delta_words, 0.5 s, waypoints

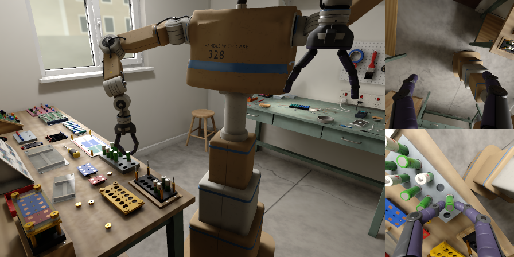R -298 505 991, 0 100 0, 100 0 4, 16, tips 0 -16 146, 0 16 147. L 310 128 584, 0 100 0, -90 0 43, 126, tips 0 75 146, 0 -74 147. Base. Camera 1371, 0 36 93, 100 0 0

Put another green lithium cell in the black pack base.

R up 48 tipaway 0 close 16t500515493i500476489 L right 0 tipaway 0 B500500500
